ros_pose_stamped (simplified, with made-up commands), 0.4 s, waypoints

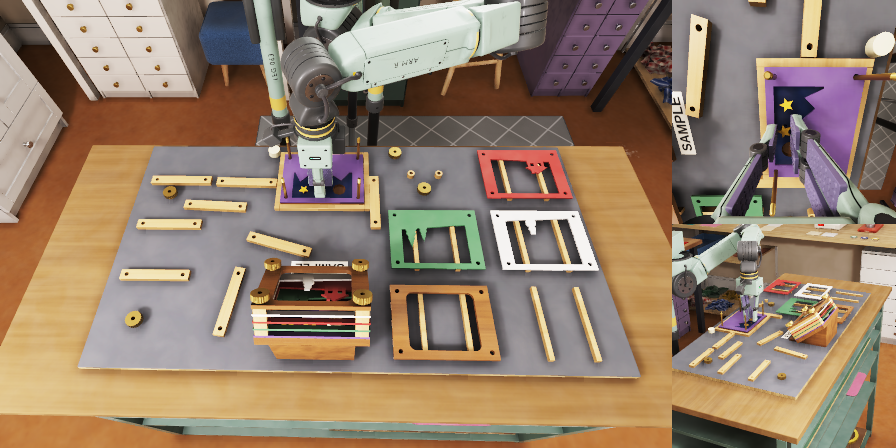R 540 -100 912, 0 0 -100, -97 24 0, 16. Base. Camera 997 -160 1508, -52 10 -85, 22 98 -2
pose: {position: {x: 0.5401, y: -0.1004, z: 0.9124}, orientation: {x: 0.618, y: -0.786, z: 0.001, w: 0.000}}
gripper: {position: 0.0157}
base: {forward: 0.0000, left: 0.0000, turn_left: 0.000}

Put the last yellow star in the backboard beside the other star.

pose: {position: {x: 0.5397, y: -0.1008, z: 0.9068}, orientation: {x: 0.617, y: -0.787, z: 0.001, w: 0.000}}
gripper: {position: 0.0120}
base: {forward: -0.0001, left: 0.0000, turn_left: 0.000}
